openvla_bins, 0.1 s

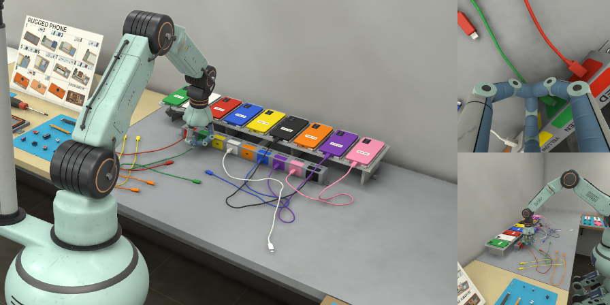R -105 -25 1937, -8 84 54, 49 -44 75, 0, tips 0 -8 132, 7 0 133, -7 0 133. Base. Camera 1019, 0 -85 -53

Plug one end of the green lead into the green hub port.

128 128 128 128 128 128 8 128 129 128 127 128 128 128 128 128 128 128 128
